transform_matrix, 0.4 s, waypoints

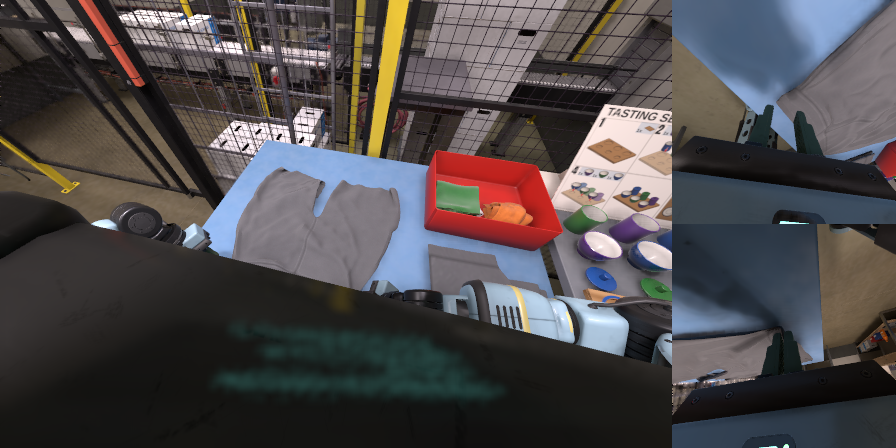R 270 21 28, 10 64 -76, -99 16 0, 3. L 272 401 59, 4 -38 -93, 76 -59 28, 30. Base. Head 14 54. Camera 101 18 619, 56 14 -81, 25 -97 0
right matrix: -0.124 -0.987 0.102 0.270 -0.751 0.160 0.640 0.021 -0.648 0.002 -0.762 0.028; gripper: 0.003
left matrix: 0.646 0.762 0.044 0.272 0.717 -0.586 -0.377 0.401 -0.262 0.275 -0.925 0.059; gripper: 0.030
base: 0.000 0.000 0.000
head: 0.251 0.951

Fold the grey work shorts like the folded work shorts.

right matrix: -0.125 -0.986 0.106 0.270 -0.752 0.164 0.638 0.021 -0.647 0.000 -0.763 0.028; gripper: 0.005
left matrix: 0.816 0.577 0.029 0.274 0.556 -0.771 -0.312 0.398 -0.158 0.270 -0.950 0.061; gripper: 0.036
